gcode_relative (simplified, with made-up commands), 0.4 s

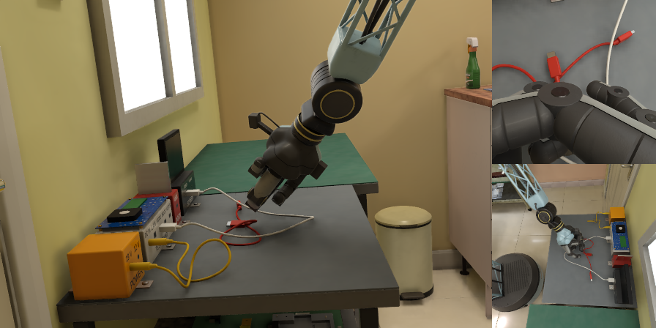R 763 -177 857, 38 -56 -74, -69 -70 18, 14, tips 0 -13 165, 30 -54 61, 0 25 178, -30 -25 119. Camera 1005 783 1126, -22 -96 -20, -97 24 -10

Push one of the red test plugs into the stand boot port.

G91 G1 X-10.8 Y5.7 Z1.6 A3.0 B4.1 C13.5 S13.6
